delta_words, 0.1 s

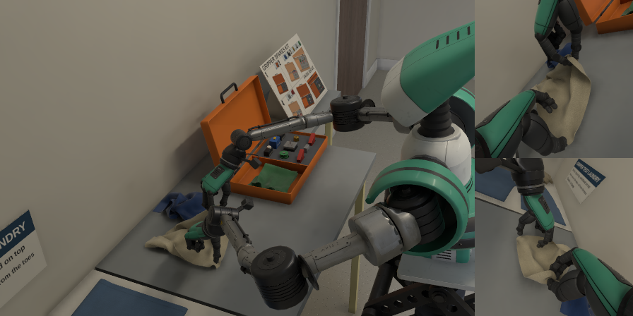R -116 953 1302, 1 100 0, -84 0 -54, 0, tips 16 42 122, 23 57 125, 6 57 124, -10 43 56, -22 41 51. L -148 1003 1166, -1 100 2, 67 2 -74, 56, tips 15 -11 124, 24 -82 125, 7 -82 126, -10 -40 66, -21 -39 59. Base. Camera 1838, -3 51 86, 100 6 0

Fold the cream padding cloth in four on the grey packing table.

R right 0 close 1t501510497i499494498m499494497r500499500l501500501 L right 1 down 6 away 1 close 1t500499500i500500500m500500500r500500500l500500500 B500500500
